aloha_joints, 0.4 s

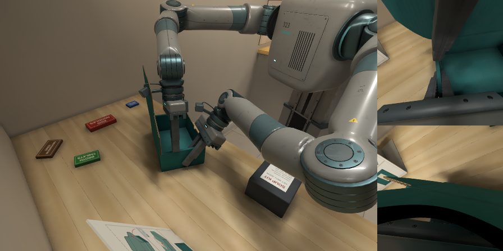R joints 93 10 -108 90 -86 57 -98, 602 99 977, 4 27 -96, -4 -96 -27, 0. L joints 69 33 -98 126 -151 87 -85, 567 104 911, 57 -3 -82, -4 -100 0, 10. Torso joints 794. Base. Camera 727 563 1405, -28 -77 -57, -94 33 2
[1.201, 0.574, -1.717, 2.191, -2.637, 1.521, -1.476, 0.08, 1.628, 0.170, -1.880, 1.566, -1.497, 0.997, -1.719, 0.00, 0.794, 0.000, 0.000, 0.000]

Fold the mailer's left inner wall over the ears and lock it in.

[1.203, 0.579, -1.717, 2.208, -2.637, 1.532, -1.472, 0.06, 1.743, 0.298, -1.910, 1.761, -1.445, 1.101, -1.689, 0.28, 0.793, 0.000, 0.000, 0.000]
